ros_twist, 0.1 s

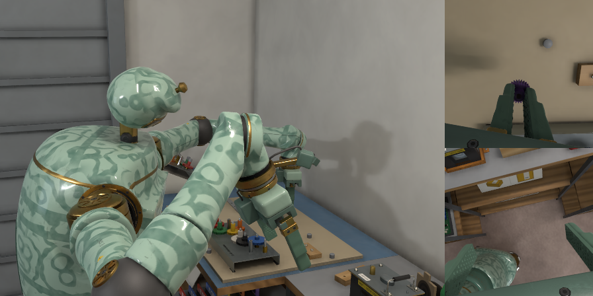R 399 -293 316, 39 14 -91, 34 -94 0, 110. L 511 464 115, 1 1 -100, 9 -100 -1, 13. Base. Camera 292 -1085 680, 0 97 -24, 100 0 0

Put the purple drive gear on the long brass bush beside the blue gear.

right_twist: {linear: {x: 0.000, y: 0.000, z: 0.000}, angular: {x: 0.00, y: 0.00, z: 0.00}}
right_gripper: {position: 0.110}
left_twist: {linear: {x: -0.095, y: -0.214, z: 0.026}, angular: {x: 0.00, y: 0.00, z: 0.00}}
left_gripper: {position: 0.000}
cmd_vel: {linear: {x: 0.000, y: 0.000}, angular: {z: 0.00}}
